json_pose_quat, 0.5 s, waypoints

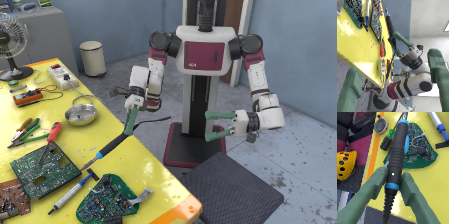R 577 -242 179, 77 -6 -63, -58 -47 -67, 19. L 553 30 208, 17 -98 -11, 21 -8 97, 100. Camera 1185 -17 703, -81 -11 -57, -13 99 -1
{"right": {"position": [0.577, -0.242, 0.179], "rotation": [0.196, -0.767, 0.476, -0.383], "gripper": 0.019}, "left": {"position": [0.553, 0.030, 0.208], "rotation": [0.666, 0.733, 0.137, -0.007], "gripper": 0.100}}

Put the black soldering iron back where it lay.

{"right": {"position": [0.609, -0.301, 0.157], "rotation": [0.025, -0.755, 0.516, -0.404], "gripper": 0.000}, "left": {"position": [0.541, 0.070, 0.210], "rotation": [0.668, 0.728, 0.155, 0.010]}}
